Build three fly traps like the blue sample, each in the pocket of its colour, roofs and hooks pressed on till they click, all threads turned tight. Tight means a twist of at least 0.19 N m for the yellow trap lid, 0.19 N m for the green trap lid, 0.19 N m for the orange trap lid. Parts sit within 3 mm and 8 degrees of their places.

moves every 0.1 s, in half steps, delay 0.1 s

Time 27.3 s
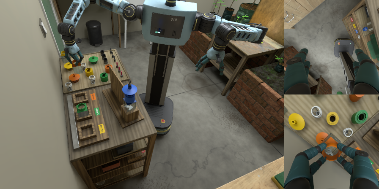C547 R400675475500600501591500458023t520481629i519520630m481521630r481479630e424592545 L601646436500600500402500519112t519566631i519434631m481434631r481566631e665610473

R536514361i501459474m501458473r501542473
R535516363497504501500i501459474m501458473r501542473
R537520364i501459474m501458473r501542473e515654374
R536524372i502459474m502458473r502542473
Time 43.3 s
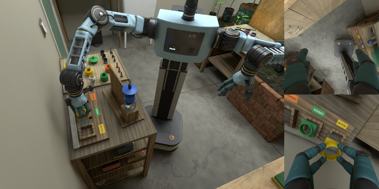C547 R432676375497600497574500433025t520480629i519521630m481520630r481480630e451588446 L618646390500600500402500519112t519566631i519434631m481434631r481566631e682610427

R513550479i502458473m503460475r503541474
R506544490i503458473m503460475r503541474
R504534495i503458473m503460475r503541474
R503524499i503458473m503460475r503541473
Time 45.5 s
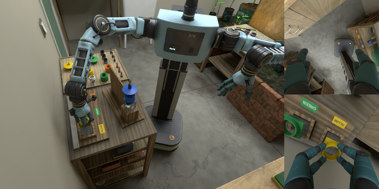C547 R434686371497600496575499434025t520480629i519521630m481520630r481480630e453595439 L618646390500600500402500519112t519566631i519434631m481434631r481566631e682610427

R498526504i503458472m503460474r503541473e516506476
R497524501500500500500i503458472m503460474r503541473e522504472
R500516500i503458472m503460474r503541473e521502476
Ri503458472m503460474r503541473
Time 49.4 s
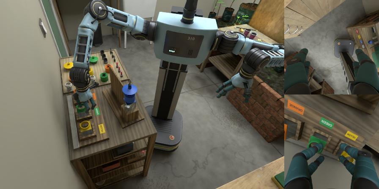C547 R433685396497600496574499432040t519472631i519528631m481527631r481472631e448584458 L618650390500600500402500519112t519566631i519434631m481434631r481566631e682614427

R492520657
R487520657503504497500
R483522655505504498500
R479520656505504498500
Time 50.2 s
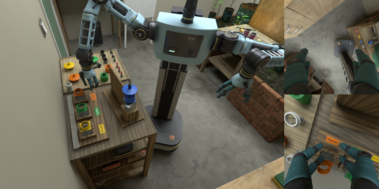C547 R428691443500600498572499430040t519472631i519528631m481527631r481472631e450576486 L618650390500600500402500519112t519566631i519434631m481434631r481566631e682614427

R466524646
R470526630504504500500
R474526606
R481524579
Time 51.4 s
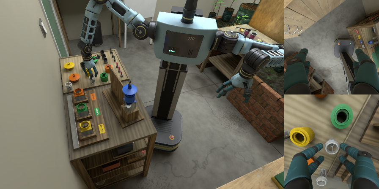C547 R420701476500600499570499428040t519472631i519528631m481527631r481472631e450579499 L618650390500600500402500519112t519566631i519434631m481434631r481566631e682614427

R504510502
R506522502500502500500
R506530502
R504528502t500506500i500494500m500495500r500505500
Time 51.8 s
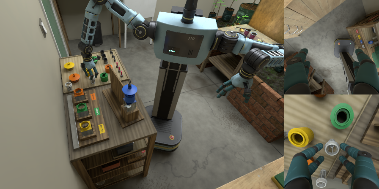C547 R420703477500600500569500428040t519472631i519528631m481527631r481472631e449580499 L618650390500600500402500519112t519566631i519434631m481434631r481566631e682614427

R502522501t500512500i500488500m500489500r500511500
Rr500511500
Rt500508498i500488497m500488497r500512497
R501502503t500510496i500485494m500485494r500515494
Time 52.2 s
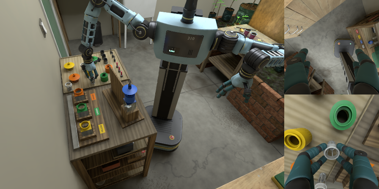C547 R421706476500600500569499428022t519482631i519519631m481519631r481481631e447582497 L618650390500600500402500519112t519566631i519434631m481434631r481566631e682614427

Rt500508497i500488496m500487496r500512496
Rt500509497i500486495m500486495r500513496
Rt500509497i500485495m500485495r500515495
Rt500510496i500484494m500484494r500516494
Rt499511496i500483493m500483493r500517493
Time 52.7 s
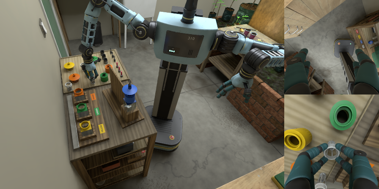C547 R421706476500600500569500428016t519484630i519517630m481517630r481483630e447582497 L618650390500600500402500519112t519566631i519434631m481434631r481566631e682614427

Ri500482493m500482493r500518493
Rt499512496i500480492m500481492r500520492
Ri500479491m500480491r500521491
R502500501t500513495i500478490m500478491r500522490
R506484492500498500500t500514494i500477489m500477489r500523489
R512466477500496500500t499515494i500476489m500476489r500524489e513476499
R525450445500494500500i500475488r500525488e519464491
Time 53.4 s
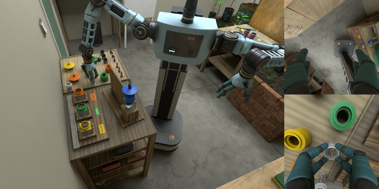C547 R421706476500600500569500428016t519485630i519516630m481516630r481483630e447582497 L618650390500600500402500519112t519566631i519434631m481434631r481566631e682614427

R539444417500492500500
R547446392500490500500t499516493i500473487m500474487r500526487
R550450378500488500500t499518492i500471485m500472486r500529485
R548454368500486500500i500470484m500471485r500530484
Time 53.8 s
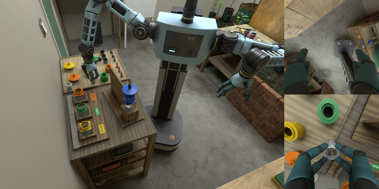C547 R425698465500600500572500430015t519485630i519516630m481516630r481484630e450576494 L618650390500600500402500519112t519566631i519434631m481434631r481566631e682614427

R546458363498486499500t499519491i500469483m500470484r500531483
R540458361499486497500t499520491i500468482m500469483r500532482
R537460359499486497500e483518456
R530460359498486499500i500469483m500470483r500531483e480528455
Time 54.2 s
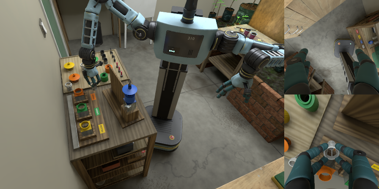C547 R432691444500600501577501436015t520485630i519516630m481515630r481484630e451574485 L618650390500600500402500519112t519566631i519434631m481434631r481566631e682614427

R527460357498486499500e478532448
R520460357498486499500t499519492m501471484r501530484e482534439
R517460355496484498500t499518492i501470484
R510460355496486498500i501470484
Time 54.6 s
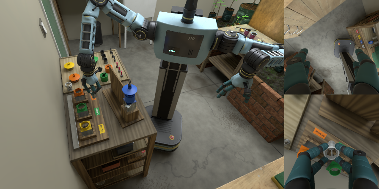C547 R436685422500600501581501442015t520485630i519516630m481515630r481484630e448578477 L618650390500600500402500519112t519566631i519434631m481434631r481566631e682613427

R504460354496486498500i501471484m501472485r501529484
R499462355497486501500i501471484m501472485r501529484
R495466355497486501500i501471485m501472485r501529485
R493472361496488498500
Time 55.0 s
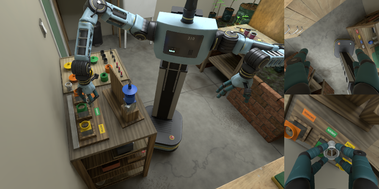C547 R436679399500600501586501448015t520485630i519516630m481515630r481484630e447583463 L618650390500600500402500519112t519566631i519434631m481434631r481566631e682614427

R491480371496490498500
R493490396496490498500t498517492i500472486m500473486r500527486
R493500422
R495508450t498516493i500473487m500475487r500526487
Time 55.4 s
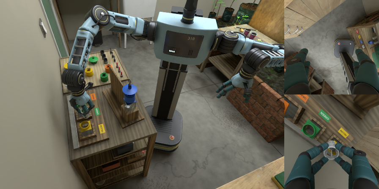C547 R434675378501600501588500453014t520485630i519516630m481515630r481484630e452589446 L618650390500600500402500519112t519566631i519434631m481434631r481566631e682614427

R495512470
R495514485497498501500i500474487r500525487
R499514493t498511496i500481492m500483492r500518493
R498512499t498510496i500482493m500483493r500517493
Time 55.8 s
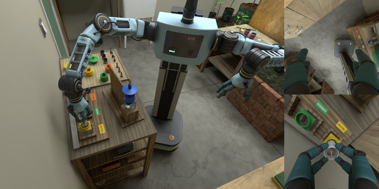C547 R434677372501600500589500455014t520485630i519516630m481515630r481484630e455593440 L618650390500600500402500519112t519566631i519434631m481434631r481566631e683614427

hold
Rm500484493
hold
hold
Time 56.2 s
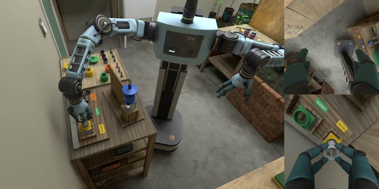C547 R433679371501600500590500456015t520485630i519516630m481515630r481484630e455594439 L618650390500600500402500519112t519566631i519434631m481434631r481566631e683614427

R501506503
R502512501
R502516501
R502514501
hold
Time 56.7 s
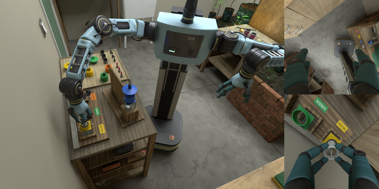C547 R433680371500600500590500456015t520485630i519516630m481515630r481484630e455595438 L618650390500600500402500519112t519566631i519434631m481434631r481566631e683614427

R501504503
hold
hold
hold
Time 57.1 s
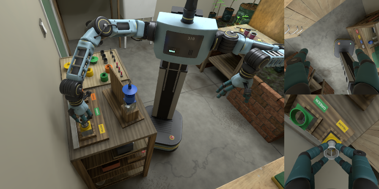C547 R433682371500600500590500456015t520485630i519516630m481515630r481484630e455596438 L618650390500600500402500519112t519566631i519434631m481434631r481566631e683614427

L499500502
R501508503e501514498 L499510502e499510497
R501526503e501530498 L499526502e499526497
R501544503e501548498 L501544503e499542497
R501552503e501558498 L502552501e499554497
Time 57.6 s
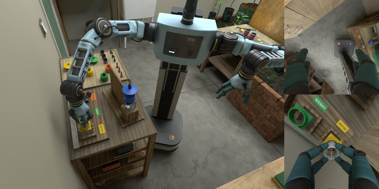C547 R433684371500600500590500456015t520485630i519516630m481515630r481484630e455597438 L618652390500600500402500519112t519566631i519434631m481434631r481566631e682615427

R499548502e501554498 L502550501e499552497
R501534503e501540498 L501534503e499538497
R501516503
hold
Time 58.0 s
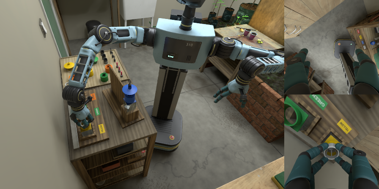C547 R433691371500600500590500456015t520485630i519516630m481515630r481484630e455605438 L618659390500600500402500519112t519566631i519434631m481434631r481566631e682622427

hold
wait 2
Rt499506498i500489496m500489496r500511496
Rt500501499i500497499m500497499r500503499
Rt500498500i500502500m500502500r500498500
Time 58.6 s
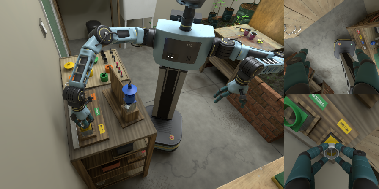C547 R433691371500600500590500456015t520485630i519516630m481515630r481484630e455606438 L618660390500600500402500519112t519566631i519434631m481434631r481566631e682623427

Rt500497500i500504500m500504500r500496500
Rt499494500i500507500m500508500r500493500
Rt499491500i500509500m500510500r500491500
Rt498492501r500493501
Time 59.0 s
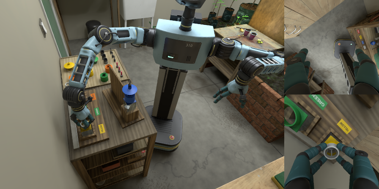C547 R433691371500600500590500456025t520480630i519521630m481520630r481479630e455606438 L618660390500600500402500519112t519566631i519434631m481434631r481566631e682623427

Rt499496501i500504501m500504501r500497501
R501492503
R501474503
R496458509500502500500t500498500i500502500m500502500r500498500
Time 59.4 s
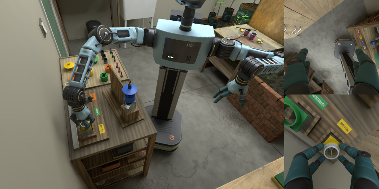C547 R433691371500600500590500456036t519474631i519527631m481526631r481474631e455606438 L618660390500600500402500519112t519566631i519434631m481434631r481566631e682623427

R489456532499506502500
R477464562497512501500i500501500
R463478595497516501500
R451488618497518501500
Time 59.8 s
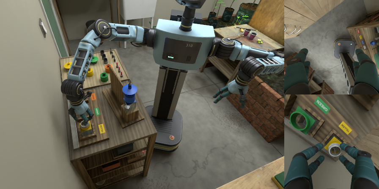C547 R431685376500600499588500452040t519472631i519528631m481528631r481472631e453601443 L618660390500600500402500519112t519566631i519434631m481434631r481566631e683623427

R445496633497520501500
R441502638499522502500
R439504637499524502500
R437506636499526502500
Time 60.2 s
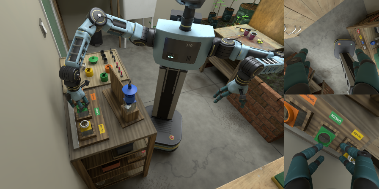C547 R422684396498600497582500443040t519472631i519528631m481528631r481472631e446596461 L618660390500600500402500519112t519566631i519434631m481434631r481566631e682623427

R435508636499526502500
R433510635499526502500
R430510633499528502500
R426510632499528502500
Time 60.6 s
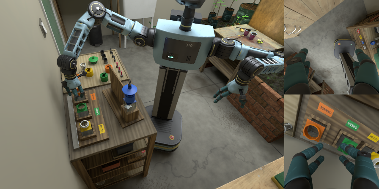C547 R412685416497600495574499432040t519472631i519528631m481528631r481472631e444595479 L618660390500600500402500519112t519566631i519434631m481434631r481566631e682623427

R422508630498528504500 L502500501
R418510631500528504500
R415516627500526504500
R415522623500524504500
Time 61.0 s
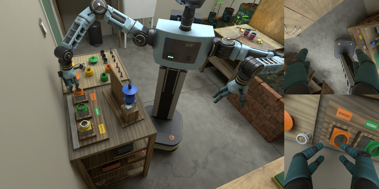C547 R400687436495600494563499422040t519472631i519528631m481528631r481472631e445594489 L618660390500600500402500519112t519566631i519434631m481434631r481566631e682623427

R423532609500522504500
R434538592500522504500
R450542568500520504500
R466540546500516504500
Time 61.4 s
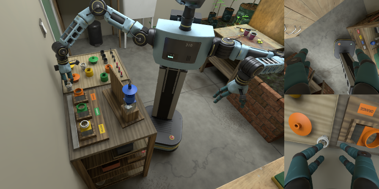C547 R388692452493600494553499415040t519472631i519528631m481528631r481472631e445596494 L618660390500600500402500519112t519566631i519434631m481434631r481566631e682623427

R480538528
R491536518
R494530510
R498522506
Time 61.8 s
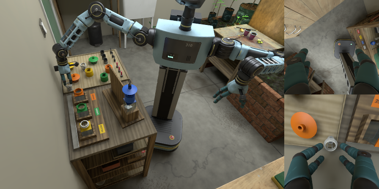C547 R385698457492600495548499412040t519472631i519528631m481528631r481472631e443600494 L618660390500600500402500519112t519566631i519434631m481434631r481566631e682623427

R501512503
hold
hold
hold
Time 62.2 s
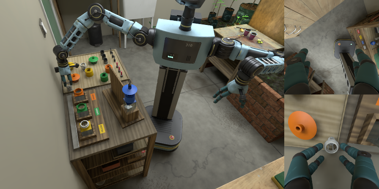C547 R385701457491600495548500412040t519472631i519528631m481528631r481472631e442602494 L618660390500600500402500519112t519566631i519434631m481434631r481566631e682623427

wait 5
R503510503
R503522503
R503530503
R503528503t500506500i500494500m500494500r500506500
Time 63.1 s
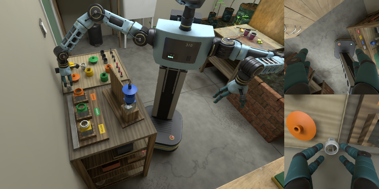C547 R385703457491600495548500412040t519472631i519528631m481528631r481472631e442602493 L618660390500600500402500519112t519566631i519434631m481434631r481566631e682623427

R501520503t500512500i500488500m500488500r500512500
R504514502t500503500i500495499m500495499r500505499
Rt500512496i500479493m500480493r500520493
Ri500483494m500484494r500516494
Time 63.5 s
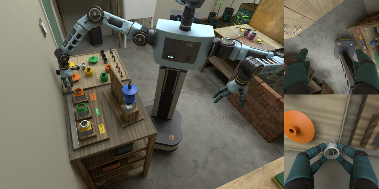C547 R385706457491600495548500412026t519479631i519521631m481520631r481480631e441605493 L618660390500600500402500519112t519566631i519434631m481434631r481566631e682623427

Rt500508498i500488497m500489497r500511497
R499502502i500490497m500489497r500512497
Rt500506499i500488496m500488496r500513496
Rt500507498i500487495m500486495r500514495
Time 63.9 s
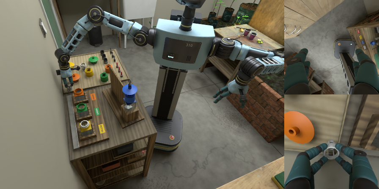C547 R385706457491600495548500412018t519483630i519516630m481517630r481483630e441605493 L618660390500600500402500519112t519566631i519434631m481434631r481566631e682623427

Ri500485495m500485494r500516494
Rt499508497i500484494m500484493r500517493
Rt499509496i500483493m500483492r500518492
Rt499510496i500482493m500481492r500519492
R499498502t500511496i500481492m500480491r500520491
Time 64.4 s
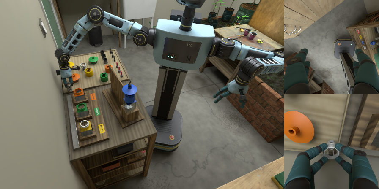C547 R385706457492600495548500412017t519483629i519516630m481517630r481483630e441605493 L618660390500600500402500519112t519566631i519434631m481434631r481566631e682623427

R499480502500498500500t500512496i500480491m500479490r500521490
R502454501500494500500i500479490m500478489r500522489
R508418492500488500500t499513495i500478490m500476489r500523489
R517392481500482500500t499513495i500477489m500475488r500525488
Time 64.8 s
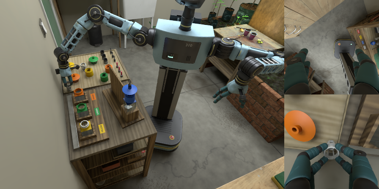C547 R385703457492600495550500413016t519484629i519516630m481517630r481483630e441603493 L618660390500600500402500519112t519566631i519434631m481434631r481566631e682623427

R531382463500480500500t499514494i500476488m500474487r500526487
R542384446500476500500t499515494i500475487m500473486r500527486
R555400425500474500500i500473486m500472485r500528485e525454502
R563418409501474498500t499516493i500472485m500471484r500529484
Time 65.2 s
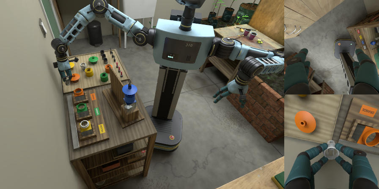C547 R389685451492599494559500419016t519484629i519516630m481517630r481483630e446594495 L618660390500600500402500519112t519566631i519434631m481434631r481566631e682623427

R572440398499472497500t499517493m500470483r500530484
R577458391498472499500t499517492i500471484m500469482r500531483
R582474387498472499500t499519491i500469482r500531482
R585484384500472500500m500468481r500532481
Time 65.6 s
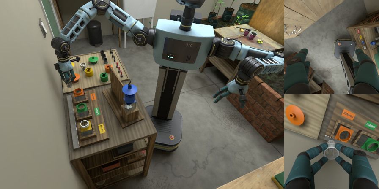C547 R400676435493600493570500429015t519484629i519516630m481517630r481483630e448589493 L618660390500600500402500519112t519566631i519434631m481434631r481566631e682623427

R585492384498472499500t499520490i500468480m500467480r500533480
R583498383498474499500i500467479m500466479r500534479
R578502389498476499500t499521489i500466478m500465478r500535478
R571504402498480499500
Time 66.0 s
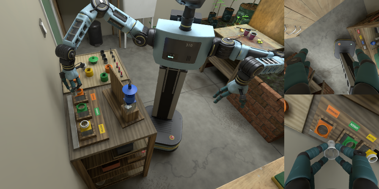C547 R412675416494600493580501440015t520485629i519516630m481517630r481484630e447589485 L618660390500600500402500519112t519566631i519434631m481434631r481566631e682623427

R558508422498484499500t499522488i500464476m500463476r500537476
R543508442496488498500
R529510462496492498500t499523488i500462475m500461474r500538475
R518512477t498524487i500462473m500461473r500539473
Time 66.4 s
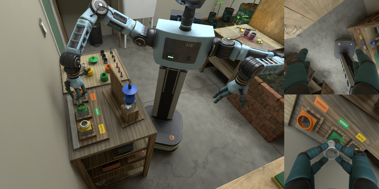C547 R421676404494600492585501447014t520485628i519515630m481517630r481484630e447590475 L618660390500600500402500519112t519566631i519434631m481434631r481566631e682623427

R511514489t498519491i500467480m500466480r500533480
R506514496t498516493i500472484m500471484r500529484
hold
hold
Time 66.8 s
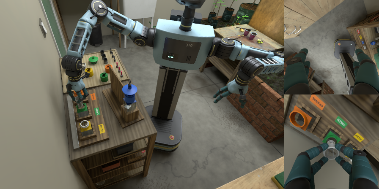C547 R422678402495599491585500448014t520485628i519515630m481517630r481484630e446591473 L618660390500600500402500519112t519566631i519434631m481434631r481566631e682623427

hold
hold
R500514500502500494500
R500528500505500489500
R500542500
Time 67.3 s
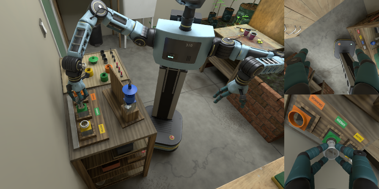C547 R422679401495600491585499448014t520485628i519515630m481517630r481484630e446591472 L618660390500600500402500519112t519566631i519434631m481434631r481566631e682623427

R500546500
R499548502
R501544503
R501536503500500500500
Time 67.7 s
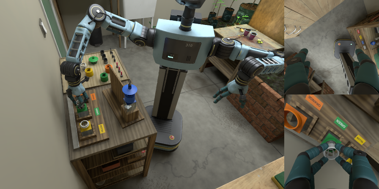C547 R422686401500600493585497448014t520485628i519515630m481517630r481484630e444596469 L618660390500600500402500519112t519566631i519434631m481434631r481566631e682623427

R501528503
R501518503
hold
hold
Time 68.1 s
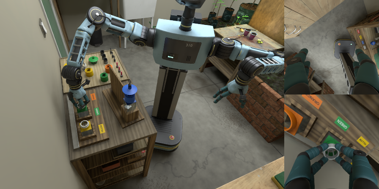C547 R422691401500600494585497448014t520485628i519515630m481517630r481484630e444598468 L618660390500600500402500519112t519566631i519434631m481434631r481566631e682623427

Rt498517492i500470482m500469482r500531482
hold
Rt498520490i500466479m500465478r500535479
Rt499521489i500465477m500464477r500536477
Rt499514494i500474486m500472485r500527486
Rt499500500i500493497m500492497r500508497
Rt499490503i500509501m500507501r500492501
Rt499488503i500511501m500510501r500490501
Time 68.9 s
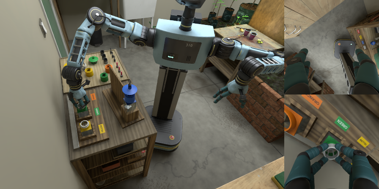C547 R422691401500600494585497448014t520485628i519516630m481517630r481483630e444598468 L618660390500600500402500519112t519566631i519434631m481434631r481566631e682623427

Rt499487503i500512502m500511501r500489501
Rt499490502i500507501m500507501
Rt499498500i500502500m500502500r500498500
R501494503t500502499r500501500
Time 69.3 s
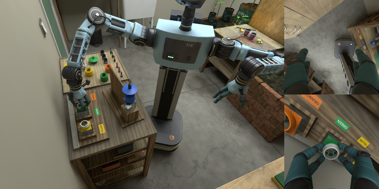C547 R422692401500600494585497448038t519472632i519526631m481526631r481473631e444598467 L618660390500600500402500519112t519566631i519434631m481434631r481566631e682623427

R503476503i500499500
R501460507t500499500i500502500m500502500r500499500
R495456528t500499500m500502500
R487464557502502501500
